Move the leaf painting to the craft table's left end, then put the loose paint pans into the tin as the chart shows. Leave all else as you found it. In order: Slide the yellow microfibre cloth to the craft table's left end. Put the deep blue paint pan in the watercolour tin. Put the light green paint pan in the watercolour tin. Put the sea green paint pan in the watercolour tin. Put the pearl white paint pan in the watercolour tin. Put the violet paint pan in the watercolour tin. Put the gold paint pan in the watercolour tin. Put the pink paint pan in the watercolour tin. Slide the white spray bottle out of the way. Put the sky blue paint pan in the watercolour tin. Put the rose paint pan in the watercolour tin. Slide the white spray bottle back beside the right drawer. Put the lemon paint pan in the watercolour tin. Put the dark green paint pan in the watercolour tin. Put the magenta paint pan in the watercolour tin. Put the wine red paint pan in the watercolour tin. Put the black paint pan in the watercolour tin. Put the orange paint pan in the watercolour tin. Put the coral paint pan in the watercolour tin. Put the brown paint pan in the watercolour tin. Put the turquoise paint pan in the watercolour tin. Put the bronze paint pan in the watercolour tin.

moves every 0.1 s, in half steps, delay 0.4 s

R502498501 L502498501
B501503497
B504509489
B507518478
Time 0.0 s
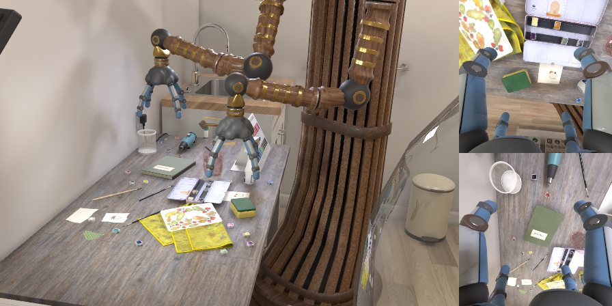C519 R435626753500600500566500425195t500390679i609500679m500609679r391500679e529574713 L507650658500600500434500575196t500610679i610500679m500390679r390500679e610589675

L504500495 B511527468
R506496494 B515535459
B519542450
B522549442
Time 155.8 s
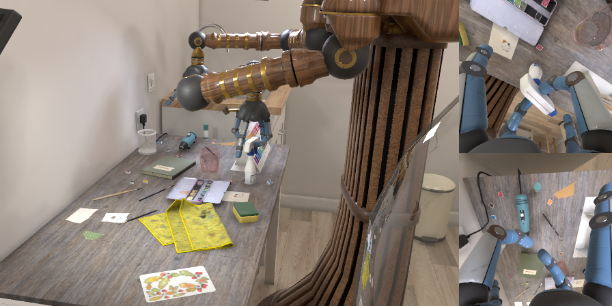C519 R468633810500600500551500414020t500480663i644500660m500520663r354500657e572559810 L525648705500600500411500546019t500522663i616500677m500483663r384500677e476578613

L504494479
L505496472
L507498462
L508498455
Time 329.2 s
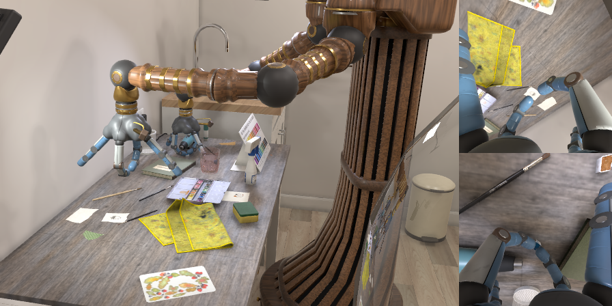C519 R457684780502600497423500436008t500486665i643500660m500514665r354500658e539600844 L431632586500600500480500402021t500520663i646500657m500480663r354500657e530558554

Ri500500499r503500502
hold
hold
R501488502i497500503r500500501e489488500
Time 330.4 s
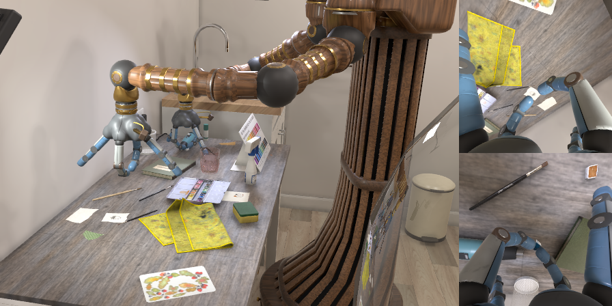C519 R457674779502600498425500434009t500486664i637500665m500514664r362500665e538595846 L431632586500600500480500402021t500520663i646500657m500480663r354500657e530558554

R524484381504482498500
R524494381504480498500
R524496381504480498500e434498421
R524498383502480499500e436494416
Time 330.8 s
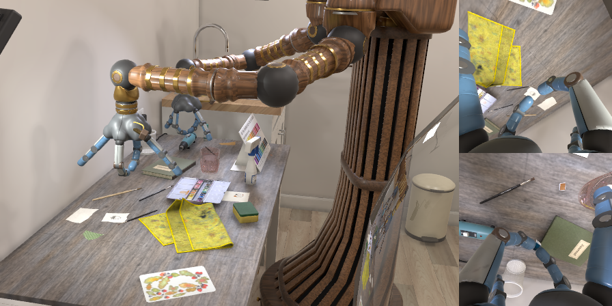C519 R459657770503600499430501428009t500486663i637500665m500514664r364500666e529586844 L431632586500600500480500402021t500520663i646500657m500480663r354500657e530558554

R524500381502480499500e442498409
R524500381502480499500e445500402
R524498383503480501500e450500397
R524498383503480501500e456498395
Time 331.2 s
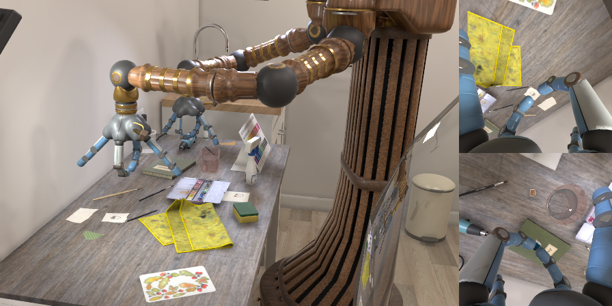C519 R464653741503600504443505418009t500486663i636500665m500514664r364500666e514586828 L430632586500600500480500402021t500520663i646500657m500480663r354500657e530558554

R524500383503482501500e460492391
R524504383503482501500e466492388
R523510386501482502500e474494387
R523530395501484502500
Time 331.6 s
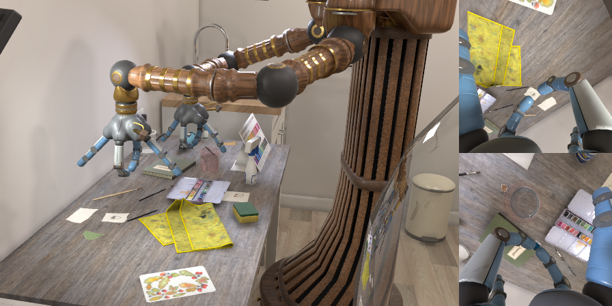C519 R468653718504600507454508411009t500486663i636500665m500514664r364500666e502585807 L431632586500600500480500402021t500520663i646500657m500480663r354500657e531558554

R520554409501486502500
R516578439501488502500
R507588471499490503500e513532460
R502576490498492501500
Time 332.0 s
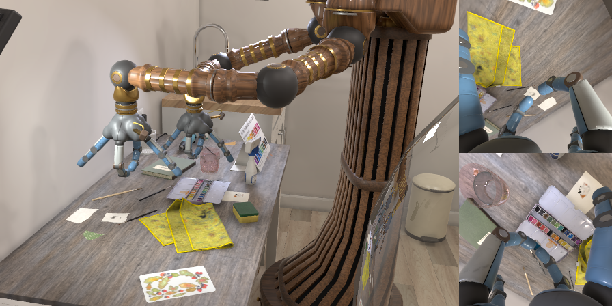C519 R472654691502599511468511406009t500486663i636500665m500514664r364500666e494584782 L431632586500600500480500402021t500520663i646500657m500480663r354500657e530558554

R502556499498494501500
R503530503
R502510504
hold
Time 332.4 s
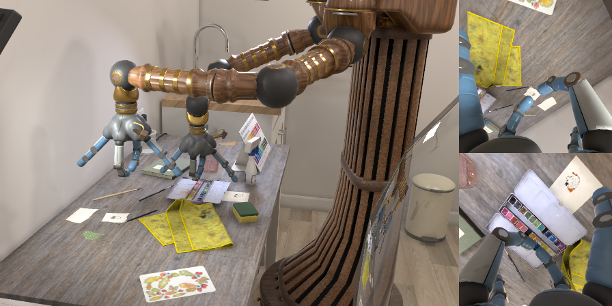C519 R476668674501599513477513404009t500486663i636500665m500514664r364500666e495589766 L431632586500600500480500402021t500520663i646500657m500480663r354500657e530558554

hold
hold
hold
hold
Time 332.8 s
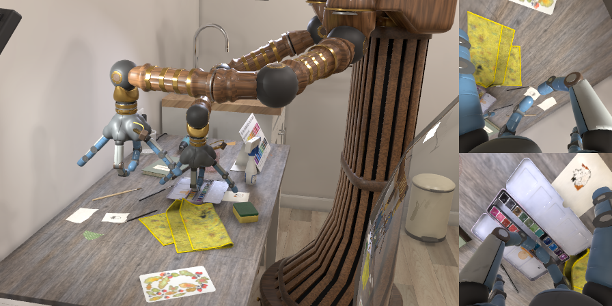C519 R476679673500599513481513403009t500486663i636500665m500514664r364500666e496592765 L431632586500600500480500402021t500520663i646500657m500480663r354500657e530558554

hold
hold
hold
R501498502
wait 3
R520500496510500502500
R533504490519498503500
R527508491514498503500
R510510498
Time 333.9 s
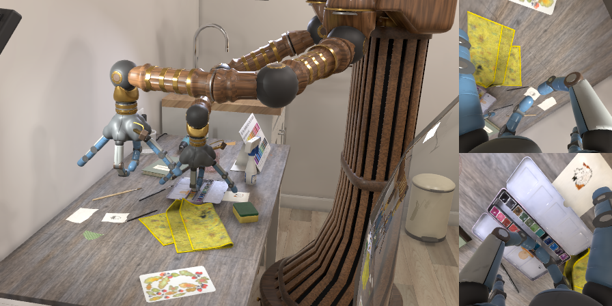C519 R476679673500599513481512403009t500486663i636500665m500514664r364500666e496592765 L431632586500600500480500402021t500520663i646500657m500480663r354500657e530558554

R503508503
R502504504
R500502494
R498500486498500501500
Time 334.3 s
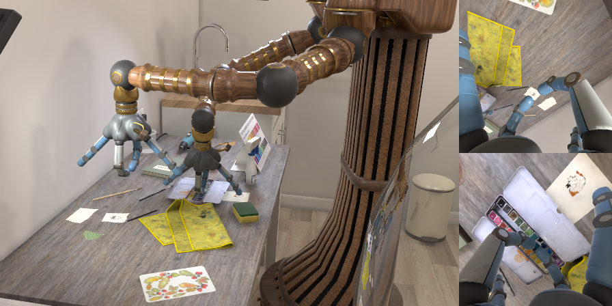C519 R480680671499598521481521404009t500486663i636500665m500514664r364500666e496592758 L431632586500600500480500402021t500520663i646500657m500480663r354500657e530558554

R501500491492500501500
R503500501486500502500e498504527
R506500504490500502500
R507498501
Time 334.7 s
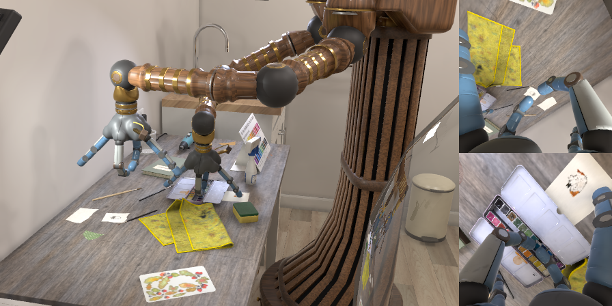C519 R480681672499598522481521404009t500486663i636500665m500515664r364500666e497593757 L430632586500600500480500402021t500520663i646500657m500480663r354500657e530558554

R506498500
R504500500
hold
R503500503498500501500
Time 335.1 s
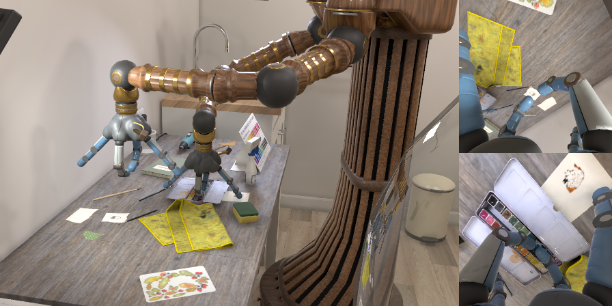C519 R480682669498599515481514403009t500486663i636500665m500514664r364500666e497593761 L431632586500600500480500402021t500520663i646500657m500480663r354500657e530558554

R502500504493500499500
R500500504488500497500
R499500507483500496500
R499500509481500497500
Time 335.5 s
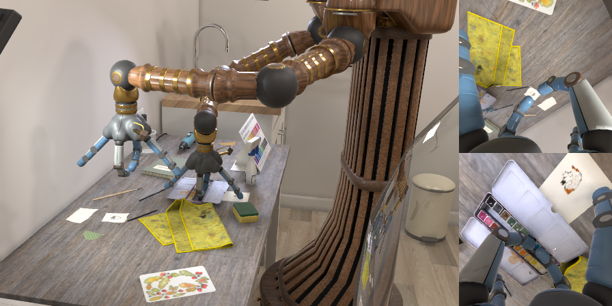C519 R481682669498599515481514403009t500486663i636500665m500514664r364500666e497594760 L431632586500600500480500402021t500520663i646500657m500480663r354500657e530558554

R500498506
R502498504496502500500
hold
hold
